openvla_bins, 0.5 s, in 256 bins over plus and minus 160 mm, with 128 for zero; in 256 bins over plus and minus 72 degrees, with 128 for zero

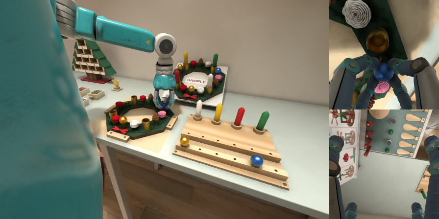R 512 -49 -98, 0 86 51, -55 -43 72, 126, tips 0 -73 123, 72 0 123, 0 72 123, -72 0 123. L -2 -19 550, -1 86 51, 72 -35 60, 20, tips 0 16 123, 17 0 123, 0 -17 123, -16 0 123. Base. Head 57 31. Camera 314, 0 -86 -51

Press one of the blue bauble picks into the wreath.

128 128 128 128 128 128 255 128 128 128 128 128 128 128 128 128 128 128 128 128 135 132 128 128 128 10 128 128 128 128 128 128 128 128 128 128 128 128 128 128 128 128 128
